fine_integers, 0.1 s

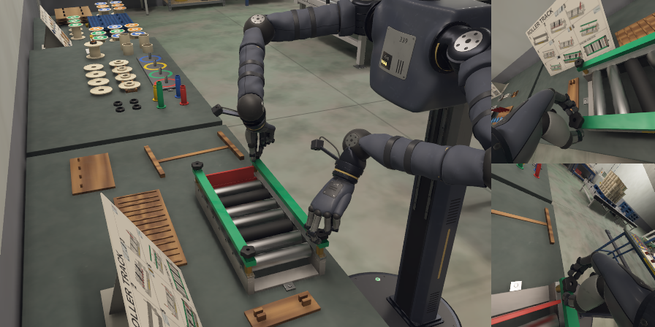R 459 -163 116, 0 0 -100, -59 -81 0, 33, tips 15 23 124, 24 70 125, 6 71 125, -10 41 66, -21 39 60. L 459 261 116, 0 0 -100, -89 -45 0, 33, tips 15 -23 125, 24 -71 126, 7 -71 125, -10 -40 66, -21 -39 60. Base. Camera 942 1092 830, -29 -82 -49, -94 35 -2
45940,-16342,11601,29863,-9724,0,3318,1519,2256,12438,2413,7035,12528,612,7113,12547,-1004,4060,6640,-2112,3871,5988,45908,26059,11561,-26758,16455,22,3293,1543,-2283,12457,2378,-7057,12553,662,-7094,12532,-959,-4011,6566,-2097,-3896,5966,0,0,0

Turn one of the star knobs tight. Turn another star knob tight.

45956,-16333,11589,29687,-10244,-2,2589,1519,2655,12438,2414,6535,12528,612,6613,12547,-1009,4069,6648,-2082,3863,5983,45925,26067,11445,-26468,16921,24,2501,1543,-2783,12457,2378,-6457,12553,662,-6594,12532,-965,-4001,6521,-2073,-3888,5973,8,0,0
